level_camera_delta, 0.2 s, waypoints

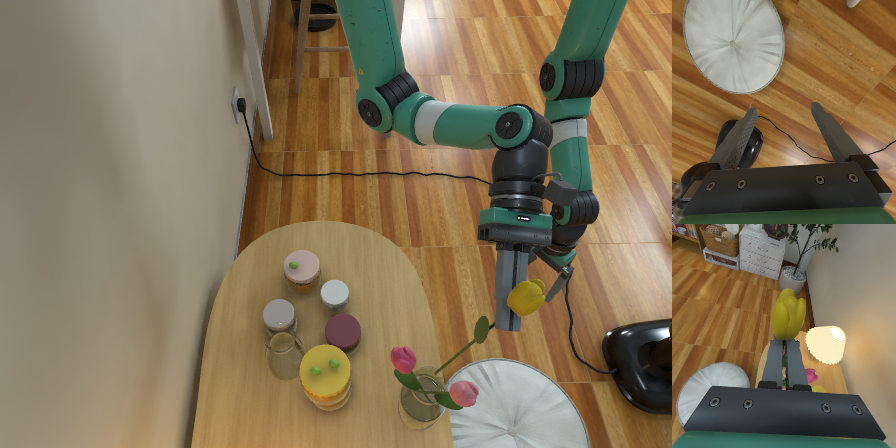R 205 548 239, -12 49 -87, -98 -21 2, 3. L 421 925 495, -2 100 -9, -58 6 81, 80. Base. Camera 991, -2 81 58, 100 2 0

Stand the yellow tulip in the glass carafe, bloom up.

R495522495501500500502 L500500500
